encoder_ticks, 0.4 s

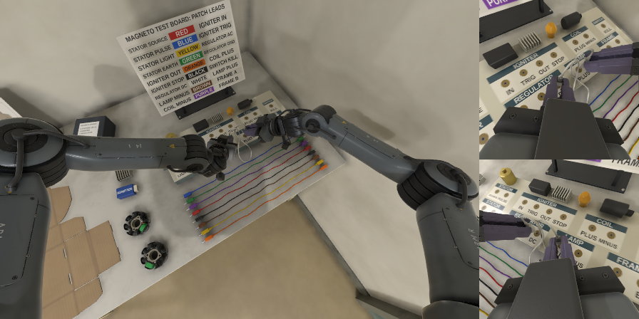R joints 63 35 -80 79 -36 2 60, 624 -58 86, 34 66 -67, 89 -46 0, 11. L joints 90 19 -124 99 -26 -44 137, 583 20 84, 71 -22 -67, -30 -95 0, 11. Torso joints 426. Base. Head -3 66. Camera 219 -3 735, 40 -2 -92, -5 -100 0
2765,2447,1138,2948,1635,2072,2732,11,3073,2265,637,3172,1749,1542,3609,11,426,0,0,2048,2014,2803

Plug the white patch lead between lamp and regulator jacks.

2761,2448,1138,2949,1639,2070,2732,0,3071,2265,635,3172,1756,1541,3605,0,426,0,0,2048,2013,2804
